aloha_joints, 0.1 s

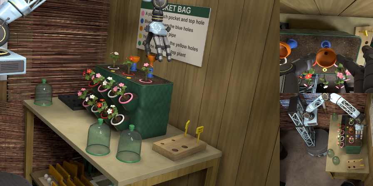R joints 11 43 -32 73 22 70 53, 751 -387 407, 0 0 -100, -11 -99 0, 48, tips 0 -37 176, 30 99 175, 0 34 178, -30 99 175. Torso joints 520. Camera -540 -1615 682, 68 68 -27, 72 -68 11
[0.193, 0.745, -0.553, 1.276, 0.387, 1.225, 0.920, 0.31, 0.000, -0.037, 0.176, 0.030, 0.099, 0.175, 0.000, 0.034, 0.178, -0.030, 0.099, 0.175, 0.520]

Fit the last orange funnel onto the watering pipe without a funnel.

[0.193, 0.749, -0.550, 1.284, 0.390, 1.213, 0.918, 0.22, 0.000, -0.030, 0.174, 0.030, 0.099, 0.175, 0.000, 0.022, 0.175, -0.030, 0.099, 0.175, 0.520]
